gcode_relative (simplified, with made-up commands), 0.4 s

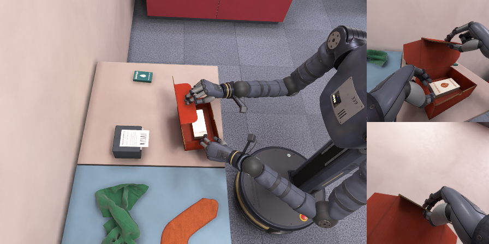R 626 -99 214, 86 25 -45, 45 5 89, 4, tips 15 40 122, 23 58 126, 6 59 127, -9 41 57, -22 41 51. L 535 -2 93, 12 -77 -63, -98 0 -19, 26, tips 15 -26 124, 23 -67 125, 6 -67 125, -10 -40 66, -21 -39 60. Base. Camera 724 520 1134, -7 -50 -86, -100 3 6

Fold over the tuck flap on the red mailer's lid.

T1 G91 G1 X-7.5 Y-1.0 Z-22.5 A-0.6 B5.1 C0.2 S32.4
T1 M100 (thumb) -0.2 -17.6 2.4
T1 M100 (index) 0.2 11.9 -0.5
T1 M100 (middle) 0.2 13.5 -2.0
T1 M100 (ring) -0.7 -1.8 6.2
T1 M100 (little) 0.3 -1.8 4.8
T2 G91 G1 X0.0 Y0.0 Z0.0 A0.0 B0.0 C0.0 S30.4
